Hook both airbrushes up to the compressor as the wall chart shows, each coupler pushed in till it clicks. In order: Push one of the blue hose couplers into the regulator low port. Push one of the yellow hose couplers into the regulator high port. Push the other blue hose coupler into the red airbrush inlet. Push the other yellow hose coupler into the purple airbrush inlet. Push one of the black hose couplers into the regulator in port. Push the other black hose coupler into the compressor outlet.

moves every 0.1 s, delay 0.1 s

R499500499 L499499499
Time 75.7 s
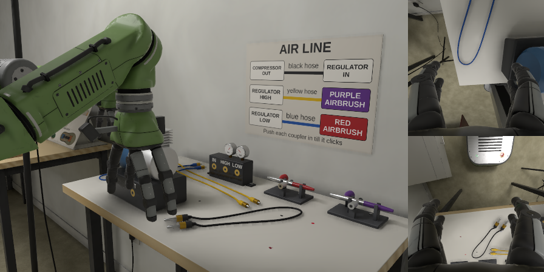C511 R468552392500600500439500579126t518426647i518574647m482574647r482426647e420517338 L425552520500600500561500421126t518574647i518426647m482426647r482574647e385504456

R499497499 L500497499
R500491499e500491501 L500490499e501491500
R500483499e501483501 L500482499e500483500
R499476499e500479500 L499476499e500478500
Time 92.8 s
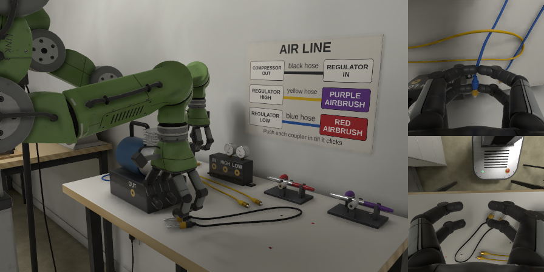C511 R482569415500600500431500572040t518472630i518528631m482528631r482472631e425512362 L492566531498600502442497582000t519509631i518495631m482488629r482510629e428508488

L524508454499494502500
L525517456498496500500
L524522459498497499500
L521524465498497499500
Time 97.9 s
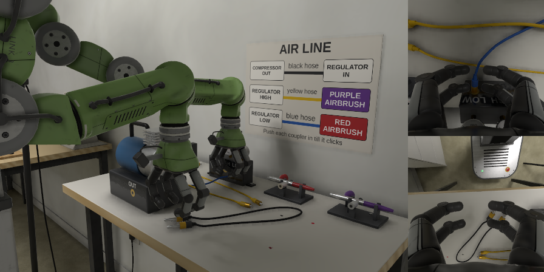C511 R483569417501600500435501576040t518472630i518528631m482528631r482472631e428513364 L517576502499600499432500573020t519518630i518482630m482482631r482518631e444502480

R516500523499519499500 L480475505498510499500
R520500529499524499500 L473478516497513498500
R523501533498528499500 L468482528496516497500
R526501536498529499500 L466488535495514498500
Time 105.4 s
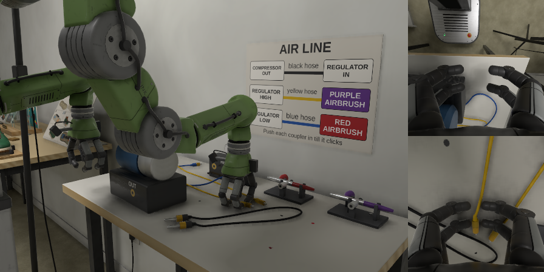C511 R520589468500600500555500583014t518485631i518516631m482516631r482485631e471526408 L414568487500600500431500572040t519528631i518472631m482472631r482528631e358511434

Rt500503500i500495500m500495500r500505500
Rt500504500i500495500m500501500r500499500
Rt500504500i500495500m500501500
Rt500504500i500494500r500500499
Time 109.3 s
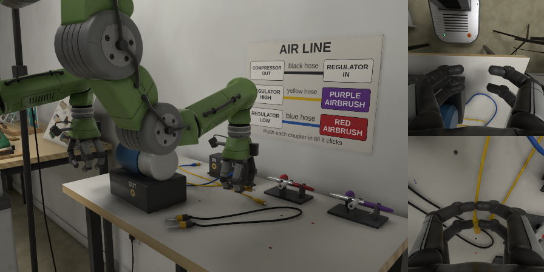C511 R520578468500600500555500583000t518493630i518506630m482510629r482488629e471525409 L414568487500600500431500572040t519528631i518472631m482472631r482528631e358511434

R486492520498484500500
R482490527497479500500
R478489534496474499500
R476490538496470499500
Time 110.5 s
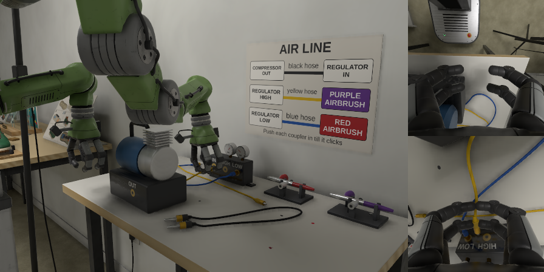C511 R501579504515598491447516583000t518493630i518506630m482510629r482489629e470515436 L414568487500600500431500572040t519528631i518472631m482472631r482528631e358511434

R505504504501496499500
R502501500
hold
hold
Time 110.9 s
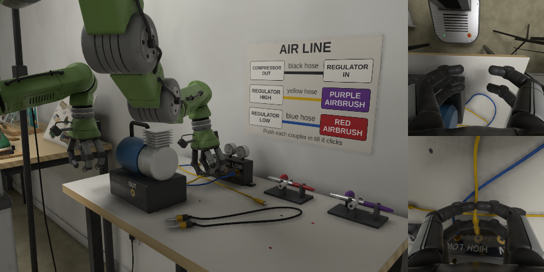C511 R502580506516598492442516580000t518493630i518506630m482510629r482489629e470515436 L414568487500600500431500572040t519528631i518472631m482472631r482528631e358511434

hold
hold
R503499502
R506498505499500500500
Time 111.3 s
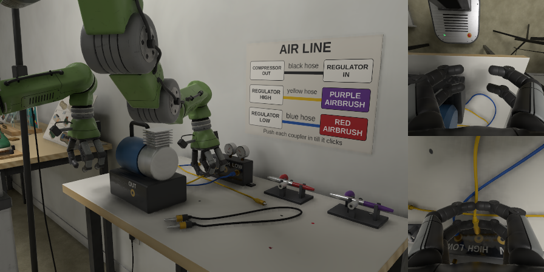C511 R502580506516598493442516580000t518493630i518506630m482510629r482489629e471515437 L414568487500600500431500572040t519528631i518472631m482472631r482528631e358511434

R506498504
R505499503
R503501501
R503501501
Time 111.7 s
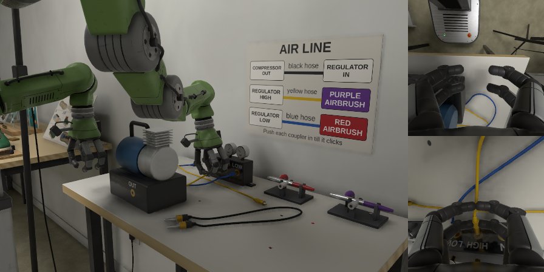C511 R505580508516598491442517580000t518493630i518506630m482510629r482489629e472513439 L414568487500600500431500572040t519528631i518472631m482472631r482528631e358511434

R503501501
R504499503
R505498505
R506497506
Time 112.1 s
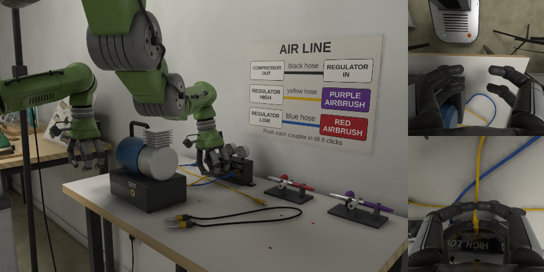C511 R506581509516598491442516580000t518493630i518506630m482510629r482488629e473512441 L414568487500600500431500572040t519528631i518472631m482472631r482528631e358511434

R508497507
R509496508
hold
hold
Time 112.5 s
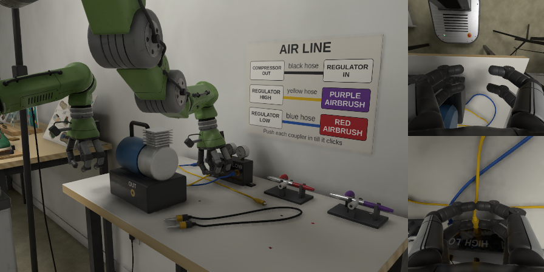C511 R507581510516598491442517580000t518493630i518506630m482510630r482488629e474510443 L413568486500600500431500572040t519528631i518472631m482472631r482528631e358511434

R505498504
hold
hold
R502498501
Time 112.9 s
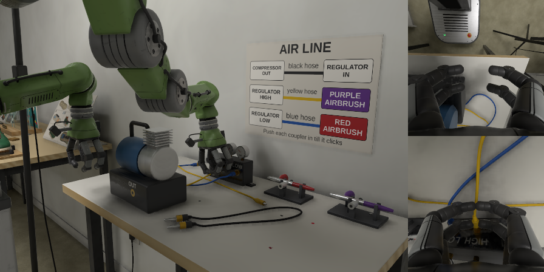C511 R508581510516598491442516580000t518493630i518506630m482510630r482488629e474510443 L413568487500600500431500572040t519528631i518472631m482472631r482528631e358511434

R499499499i500474479
R499500499t500511491i500481486m500482488r500519488
Rt500499497i500497495m500496496r500505496
Rt500490500i500510500m500506501r500495501
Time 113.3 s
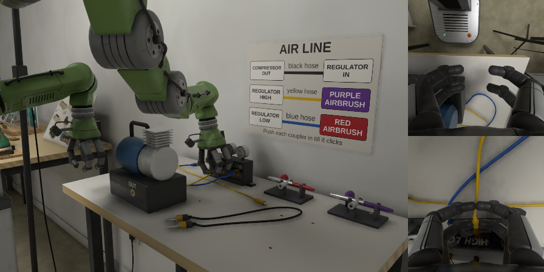C511 R508581510516598492442516580000t518493630i518506630m482510630r482488629e474511442 L414568487500600500431500572040t519528631i518472631m482472631r482528631e358511434

Rt500489501i500512500m500508501r500494501
Rt500490502i500512501m500508501r500494502
Rt500496501i500506501m500504501
Rt501500500i500501500m500501500r500499500
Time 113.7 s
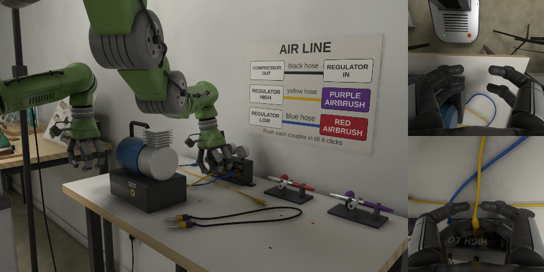C511 R507581510516598492442516580019t518482630i518517630m482517630r482483630e474511442 L414568487500600500431500572040t519528631i518472631m482472631r482528631e358511434

Rt500501500i500499500
Rt500501500m500499500r500501500
hold
hold
hold
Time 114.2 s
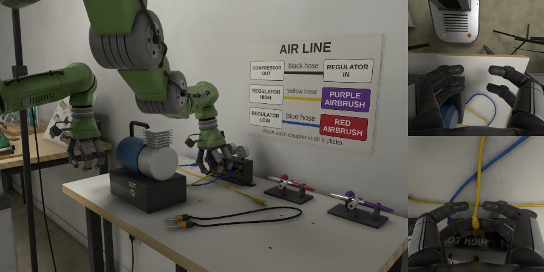C511 R507581510516598492442516580020t518482631i518518630m482518631r482482631e474511442 L414568487500600500431500572040t519528631i518472631m482472631r482528631e358511434

hold
hold
hold
hold
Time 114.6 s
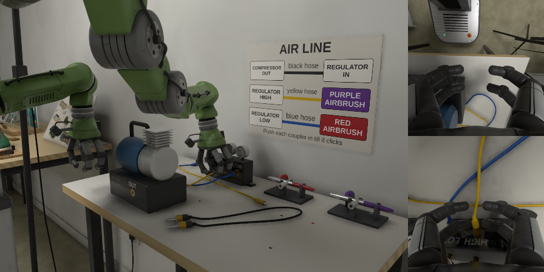C511 R507581510516598492442516580020t518482631i518518630m482518631r482482631e474511442 L414568487500600500431500572040t519528631i518472631m482472631r482528631e358511434

hold
R498489498501501500500 L499499504501504502500
R496479496501503501500t500497500i500503500m500503500r500497500 L498499511503509503500e507510505
R497479487501509502500t500491500i500509500m500509500r500491500 L498498519505515504500e510513506
R499483478502517503500t500491500i500510500m500510500r500490500 L499497527508521505500e513513509
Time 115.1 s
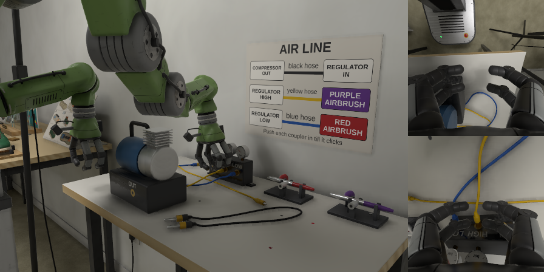C511 R506575508515599492447514584027t518478631i518521630m482521631r482479631e473513439 L413568492497600504441495581040t519528631i518472631m482472631r482528631e361514435

R503488471503525503500i500507500 L505498537510525506500
R507493467503529503500 L512499544510525505500
R511497467503531503500e503506476 L523501547508521503500
R513500469503533503500 L534502547506515502500
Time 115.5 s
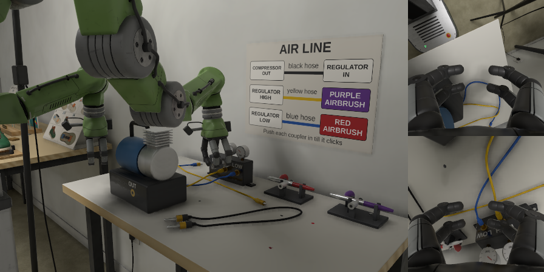C511 R509571495507600494485507599039t518472631i518528630m482528631r482472631e473517429 L418568511494598519474481594040t519528631i518472631m482472631r482528631e371521444

R515502473503533502500 L542504544503509501500
R516504475502532502500 L546504541500505499500
R518504478502532502500e503502493 L548504538497502498500e544508547
R520505480502532501500e506505490 L550504535496500498500e525504527
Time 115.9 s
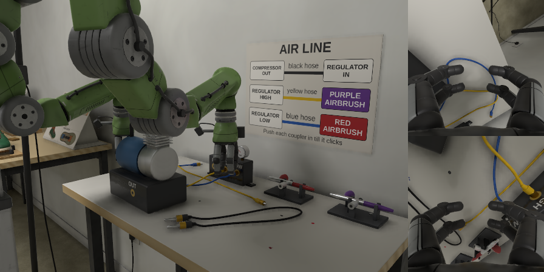C511 R516572484501600496534503594040t518472631i518528630m482528631r482472631e475519421 L438570530496598518483481597040t519528631i518472631m482472631r482528631e389526463

R522506482502532500500e503504495 L551504534495499498500e545496547
R522505484502531500500e507504494 L552504534493498499500e528497529
R521506486502529500500 L553505533494498498500
R520505489502525500500 L552506532493498499500
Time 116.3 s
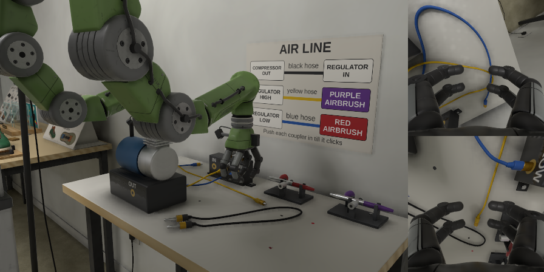C511 R525575478500600499573501568040t518472631i518528630m482528631r482472631e478521418 L461573544497599510480490598040t519528631i518472631m482472631r482528631e409522484

R514504492501518500500 L550505531494497498500
R509502495500512499500 L545506527495497497500
R503500497500506499500 L534504520497498498500
R500499498 L521502512498499498500
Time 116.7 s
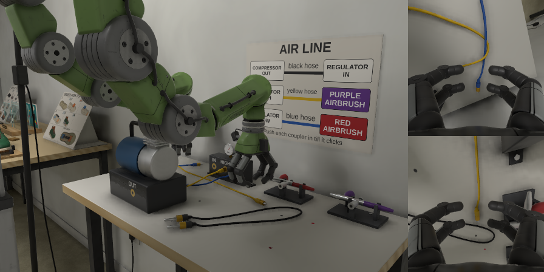C511 R530576476500600500585500552040t518472631i518528630m482528631r482472631e479522417 L480576556498600500477499597040t519528631i518472631m482472631r482528631e426510501

L510500505
hold
hold
hold
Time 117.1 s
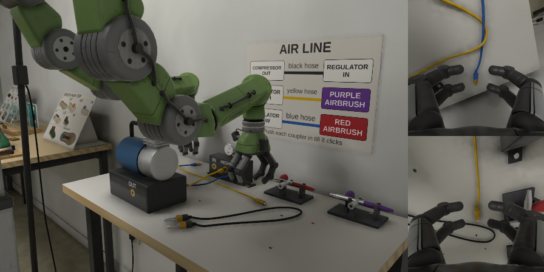C511 R530576475500600500585500552040t518472631i518528630m482528631r482472631e479522417 L483576558499600500477500597040t519528631i518472631m482472631r482528631e429508503

hold
hold
L499500499
R499499499 L499500499
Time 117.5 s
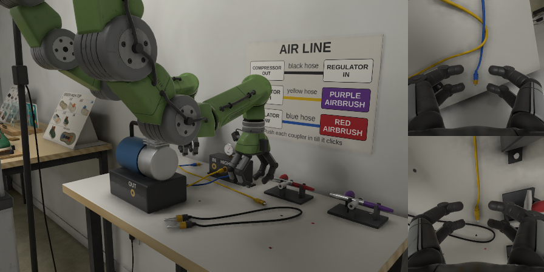C511 R530576475500600500585500552040t518472631i518528630m482528631r482472631e479522417 L483576558500600500476500597040t519528631i518472631m482472631r482528631e428509503

hold
L500499499
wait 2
L501507499t500493500i500505500m500505500r500495500
L503515500500501500500
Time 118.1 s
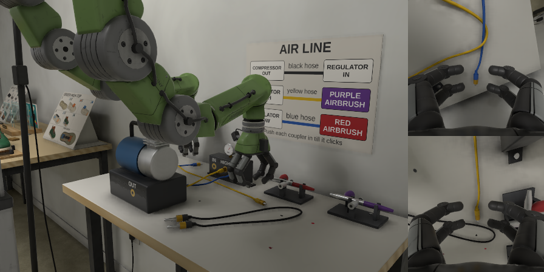C511 R530576475500600500585500552040t518472631i518528630m482528631r482472631e479522417 L483577558500600500476500597039t519527631i518472631m482472631r482528631e429508503

L503517501i500505500m500505500r500495500
L503516501501501499500i500505500m500505500r500495500
L501514500
L500511499t500499500
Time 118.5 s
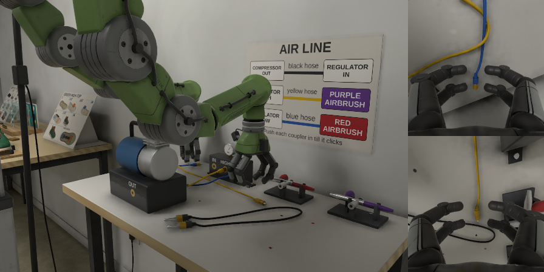C511 R530576475500600500585500552040t518472631i518528630m482528631r482472631e479522417 L485585558500600500478500598026t519521631i518479631m482479631r482521631e431508505

L499509498t500499499i500505498m500505498r500495498
L499508499t500501500i500501500m500501500r500499500
L499504499t500500501i500499500m500499500r500501500
Lt500500501i500498501m500498501r500502501
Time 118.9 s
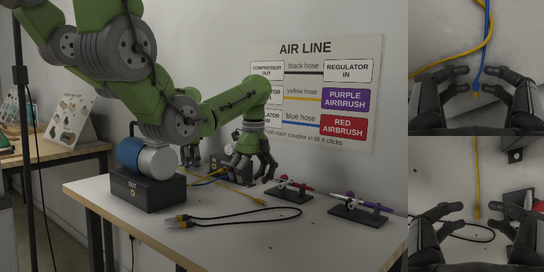C511 R530576475500600500585500552040t518472631i518528630m482528631r482472631e479522417 L485589558500600500478500598022t519520630i518482630m482482630r482518630e431507505

L499500499
Lt500497500i500502500m500502500r500497500
Lt500495500i500505500m500505500r500495500
Lt500495500
Lt500496500i500504500m500505500r500495500
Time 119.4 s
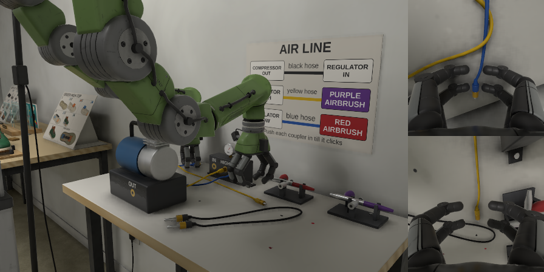C511 R530576475500600500585500552040t518472631i518528630m482528631r482472631e479522417 L485589558500600500478500598017t519516630i518483630m482483630r482516630e431507505

Li500504500m500505500r500495500
Lt500498500i500504500r500495500
Lt500497500i500504500m500499500r500501500
Lt500496500i500504500r500501500
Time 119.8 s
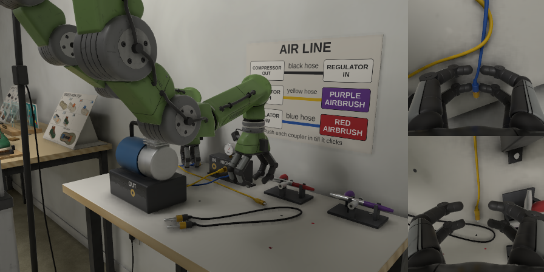C511 R530576475500600500585500552040t518472631i518528630m482528631r482472631e479522417 L485589559500600500478500598009t519513630i518488630m482487631r482513631e431507505

Lt500496500i500504500
Lt500496500i500504500
Lt500496500i500504500
Li500505500
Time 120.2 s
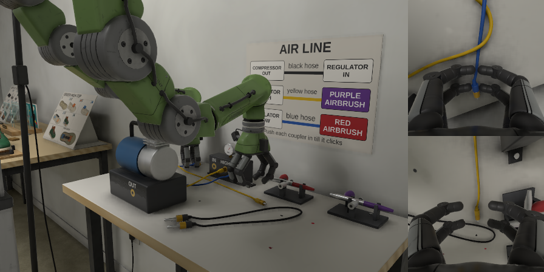C511 R530576475500600500585500552040t518472631i518528630m482528631r482472631e479522417 L485589559500600500478500598002t519509631i518492630m482485630r482513630e431507505

Lt500496500
Lt500500499i500501499r500499500
Lt500493495i500511493m500511495r500489494
Lt500487490i500520485m500520488r500479487
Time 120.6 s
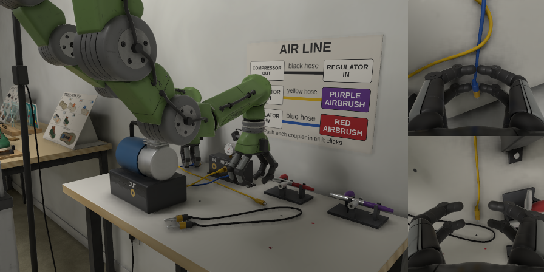C511 R530576475500600500585500552040t518472631i518528630m482528631r482472631e479522417 L485589558500600500478500598000t519509631i518492631m482485630r482513630e431507505

L499500498t500482486i500526478m500526481r500475481
L499495498i500525480m500524483
L499488499m500524483r500477483
L499481499
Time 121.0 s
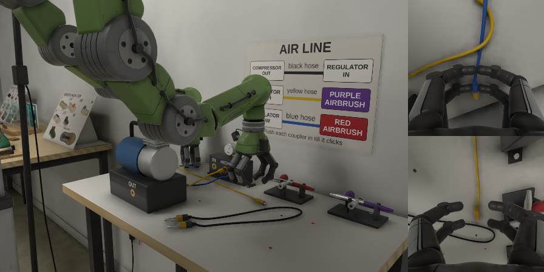C511 R530576475500600500585500552040t518472631i518528630m482528631r482472631e479522417 L485588558500600500478500598000t519507630i518494629m482488629r482510629e431508505

L499479499
L500480499
L499484499
L500490499
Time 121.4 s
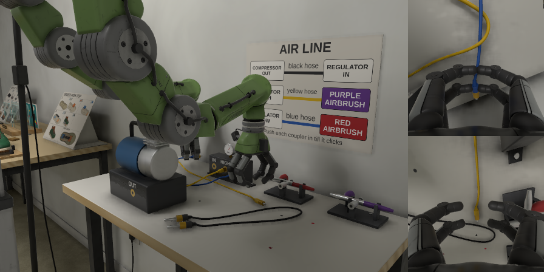C511 R530576475500600500585500552040t518472631i518528630m482528631r482472631e479522417 L485580558501600501478499598000t519507630i518494629m482488629r482510629e430508504

hold
hold
hold
hold
